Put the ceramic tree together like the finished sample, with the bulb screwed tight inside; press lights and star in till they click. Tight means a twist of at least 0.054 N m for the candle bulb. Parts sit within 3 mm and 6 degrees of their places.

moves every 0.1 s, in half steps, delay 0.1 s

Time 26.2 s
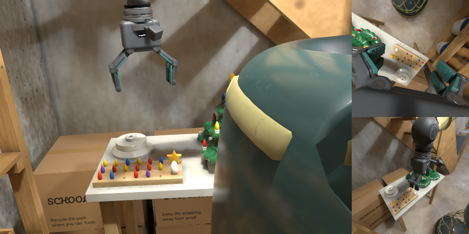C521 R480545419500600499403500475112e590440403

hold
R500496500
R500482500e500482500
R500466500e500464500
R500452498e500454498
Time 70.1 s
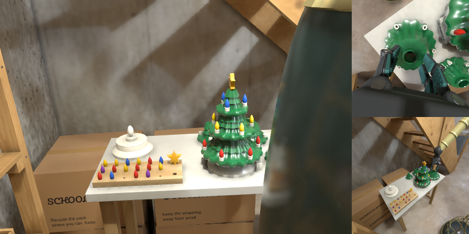C521 R589598460501600500430500571058e650449411

R501512498500500500500e494504506
R499502497e497500501
Re498500499
hold
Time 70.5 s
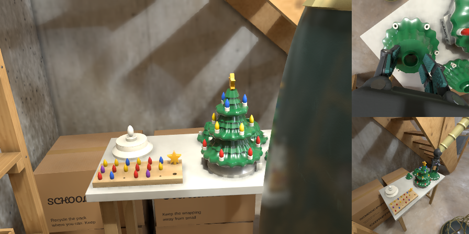C521 R589602460500600500430500571058e649451413

R500500500500500500460
R500500500500500500460
R498500499500500500460
R498500499500500500460
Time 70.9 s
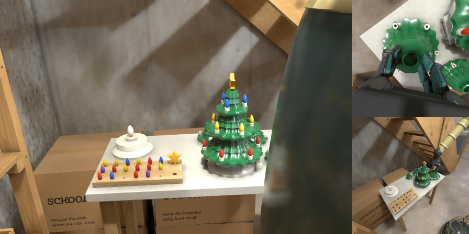C521 R589602460500600500430500571045e649451413

R500502500500500500490
R500502500500500500490
R500502500500500500490
hold
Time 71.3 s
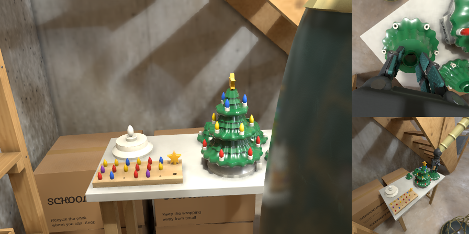C521 R589602460500600500430500571040e649451413

hold
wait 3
R498490499
R496478499
R492452499
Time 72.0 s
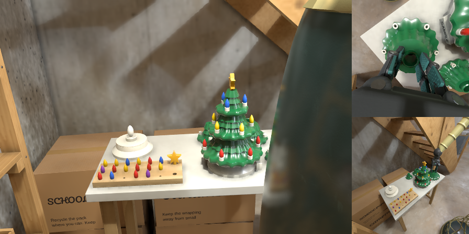C521 R589602460500600500430500571040e649451412

R488428498e524474464
R485400499e534470454
R484388499e533466445
R481380500e527464442
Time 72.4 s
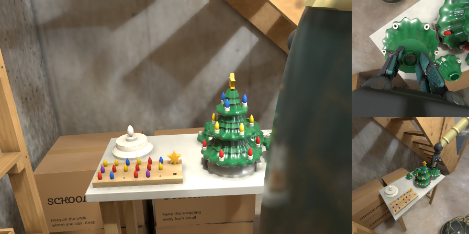C521 R587585460500600499430501571040e653446406

R479380499e524468445
R479376501
R479376501499500502500e514470450
R477378499e513474454
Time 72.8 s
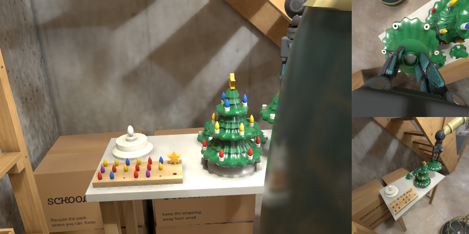C521 R583560460500600499430501571040e658438394

R477376501e505474458
R472378501e498472461
R468380502e490474467
R457382503e478472472
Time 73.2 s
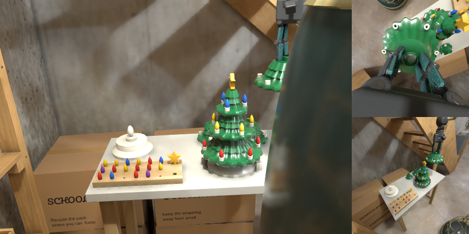C521 R578535460500600499430501571040e659432385

R449388502502502501500e467472479
R434406504
R419430503503500499500
R401462508503496497500e420480518
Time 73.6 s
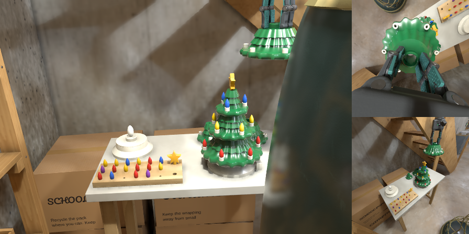C521 R565514461500600499430500572040e652426381

R389486512505488497500
R385502517504476499500
R384508519504466499500e416508550
R386512522505454497500e422520559
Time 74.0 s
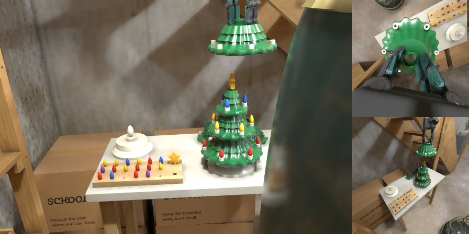C521 R545512464502600502424500565040e633423387

R387518524505446497500e424526559
R389524529507444498500e424532559
R393530530506448500500
R395538531504462501500
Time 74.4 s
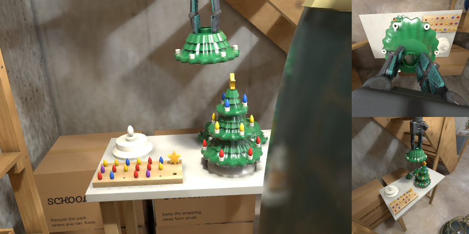C521 R520517470503600506405501532040e615429400

R400546530502478501500
R403556532e408542544
R408560531500504500500e407546541
R414566533499516502500e403548533
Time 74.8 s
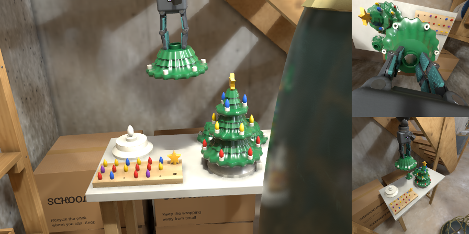C521 R496530477502600507401501514040e596437410

R416570531499524502500e402552529
R419574530499532502500e403558527
R422574531497538501500
R425578530497542503500
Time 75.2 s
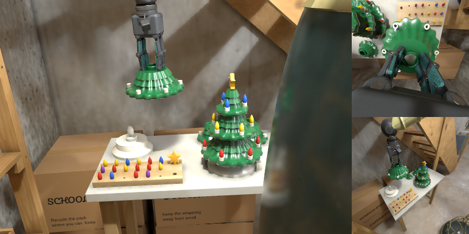C521 R477546484502600504406500534040e575449418

R427580531497542503500
R429580530499540502500e418580519
R432584526499538502500
R446584522499530504500
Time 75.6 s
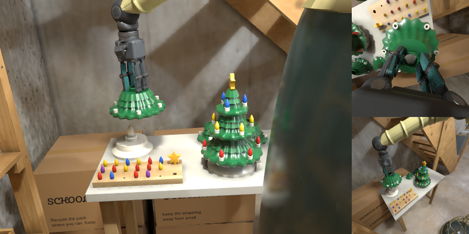C521 R461565490502600501420501561040e555466422

R461580517499522502500
R482564511502512501500
R494548504502506501500
R503524503
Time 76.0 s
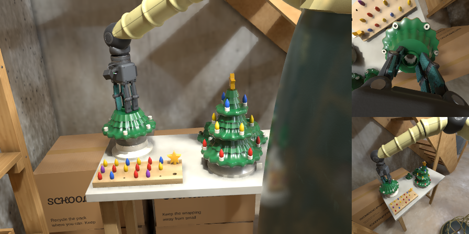C521 R453582493501600500429500571040e543481425

R504510501
R502500501
hold
R501494498
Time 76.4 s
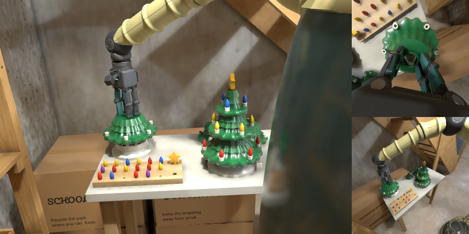C521 R453586494500600500430500571040e543483425

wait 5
R501496498
R501502498
R501506498
R500506500
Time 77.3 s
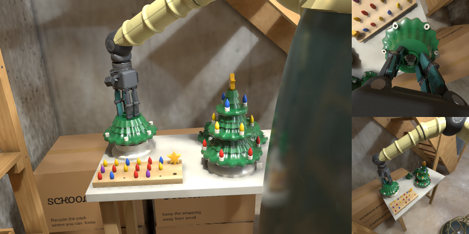C521 R454587494500600500430500572040e542483425

R500504500
R501504498
R501506498e506508508
R501506498e506508508
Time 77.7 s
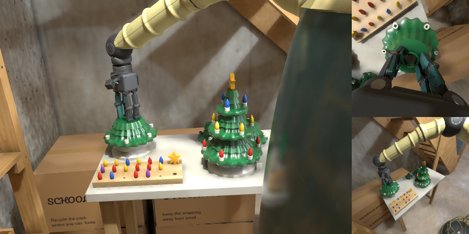C521 R454589494501600500430500571040e542485426

R501506498e501506504
R501504498e499504502
R501502498e499502502
Re499500502
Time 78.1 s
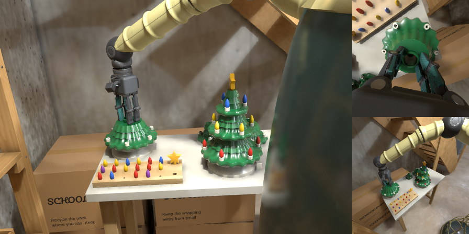C521 R454592494501600500430500572040e543486427

hold
hold
R501498498
R501500498500500500515
hold
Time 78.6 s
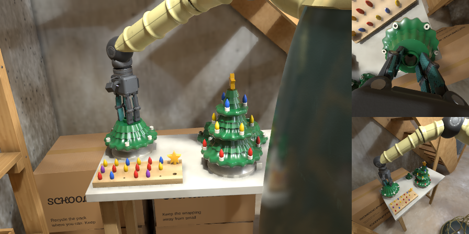C521 R454592494501600500430500572040e543486427

hold
R500498500
R500496500
R500484500
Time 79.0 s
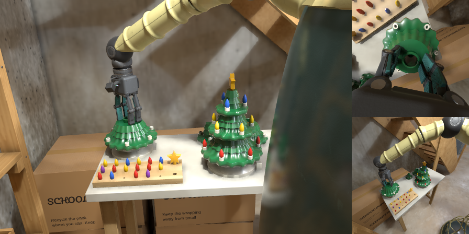C521 R454591493501600500430501572055e542486427

R501468498502498501500
R508452488503494499500
R518446470506486496464
R539462439512470489500
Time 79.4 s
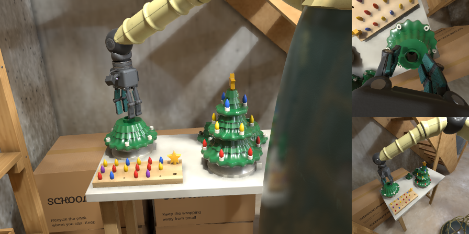C521 R455584492501600501428500569055e544481425

R556486411520458483500e524392447
R565518397525452483500e515396435
R565546399526450485500e496416429
R552576418521460488500e471454440
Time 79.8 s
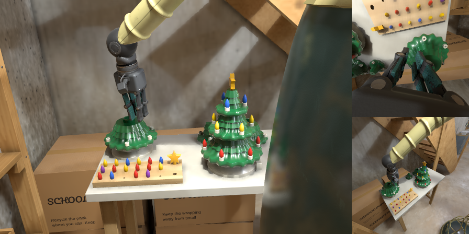C521 R467584473508598519410499543019e548460415

R533590444515472492500e454492460
R516586471508484496500e455518483
R508570490
R503542499
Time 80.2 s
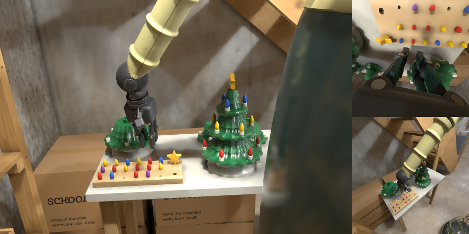C521 R473602463508595531403500525019e540456405

R501520498
R498506499
hold
R500500500
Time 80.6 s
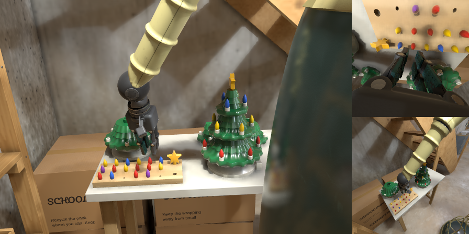C521 R474606463508595530403500526019e537459406

hold
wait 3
R499514502
R501528503
R501536503
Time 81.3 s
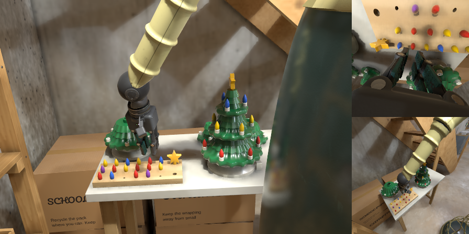C521 R474607463508595530403500526019e536460406

R502534501
R501522498
R498510499500500500481
R500504500
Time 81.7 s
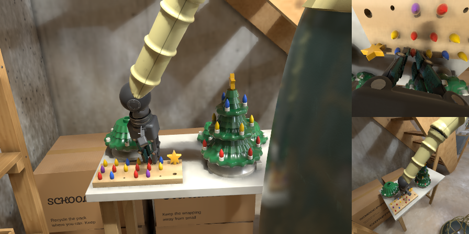C521 R474614463508595530403500526019e533464407

hold
hold
R500498500
R500488500
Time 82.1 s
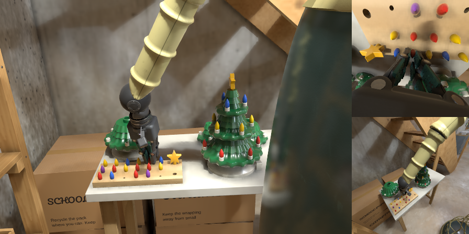C521 R474615463508595530403500526011e533464407

R500472500e518484502
R504450506500502500500
R509432518500508500500
R520422542500516500500
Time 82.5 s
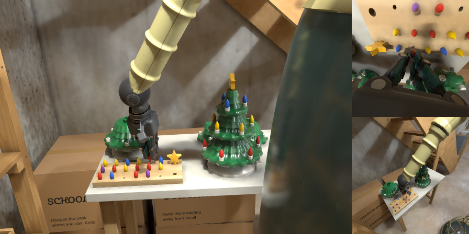C521 R474609464508595530403500526011e536461407

R529418566500524500500e555476520
R530420583498530499500
R524432594498534499500
R504458598500536500500
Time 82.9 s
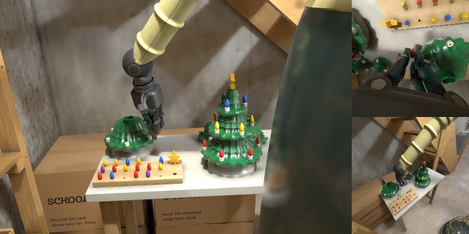C521 R480591477513595528409500542011e547456410

R484486600502536501500e479564537
R470516599503534499500e464588541
R467536588503530499500e454600538
R474542555502520501500e462580525
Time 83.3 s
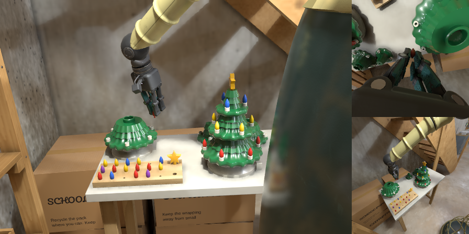C521 R478587498520595522424501565011e544469418

R484538524504510501500e476552515
R493526508e488524505
R499514502
R500508500500500500500
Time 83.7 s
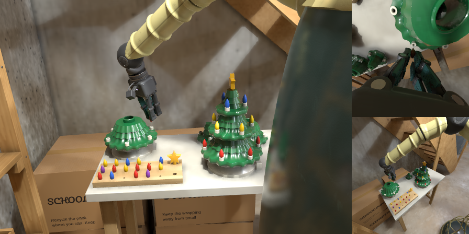C521 R474595506522595521431500572011e539481422

hold
R499502497
hold
hold
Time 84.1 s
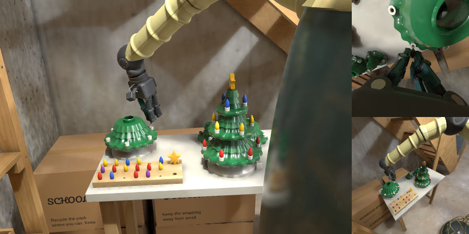C521 R474596506522595521431500572011e539482422

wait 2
R500502500
R499506497
R499510497
R501510498
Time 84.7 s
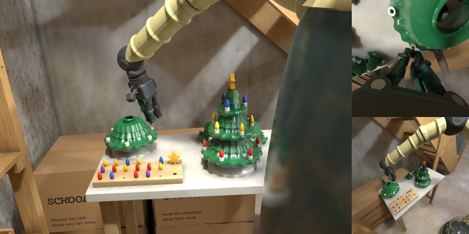C521 R474597506522595521431500572011e538482422

R500510500
R500510500
R500512500
R499512497
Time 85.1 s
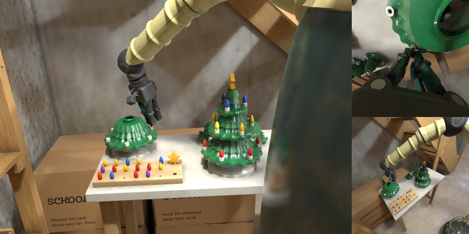C521 R474599506522595521431500572011e538483423

R501514498
R501516498
hold
hold
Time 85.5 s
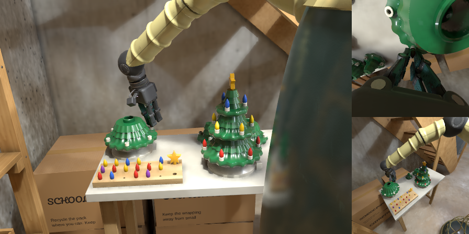C521 R474600506522595522431500572011e538484423

hold
hold
R498502499
R498500499500500500510
R499498497500500500508
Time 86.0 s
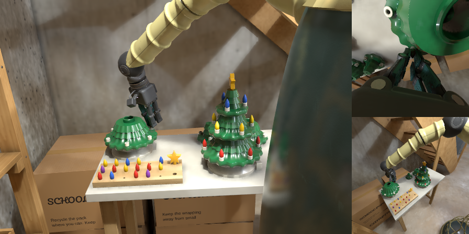C521 R474601506522595521431500572011e537485423

R501498498
hold
R500498500
R500486500
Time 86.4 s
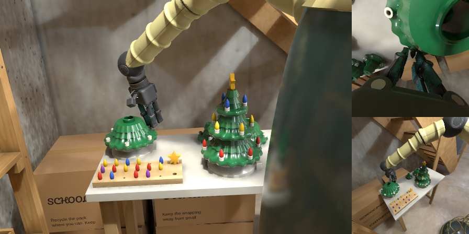C521 R474601506522595521431500572019e537484423

R501466498
R502442494500498500500
R506426483500492500500e524444485
R517438455500480500500e537420476
